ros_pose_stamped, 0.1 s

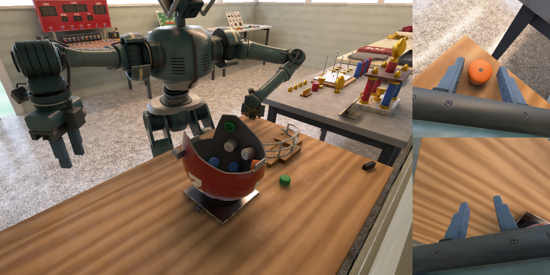R 504 -479 256, 0 -1 -100, -84 55 0, 40. L 150 337 23, -55 53 -65, 69 72 0, 54. Base. Camera 1020 -420 556, -75 41 -51, 48 88 0
right_pose: {position: {x: 0.5041, y: -0.4787, z: 0.2559}, orientation: {x: 0.476, y: -0.879, z: 0.003, w: 0.003}}
right_gripper: {position: 0.0396}
left_pose: {position: {x: 0.1499, y: 0.3371, z: 0.0226}, orientation: {x: -0.339, y: -0.843, z: -0.158, w: 0.387}}
left_gripper: {position: 0.0536}
base: {forward: 0.0000, left: 0.0000, turn_left: 0.000}

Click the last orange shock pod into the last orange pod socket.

left_pose: {position: {x: 0.1499, y: 0.3371, z: 0.0226}, orientation: {x: -0.338, y: -0.843, z: -0.159, w: 0.386}}
left_gripper: {position: 0.0148}
base: {forward: 0.0000, left: 0.0001, turn_left: 0.000}
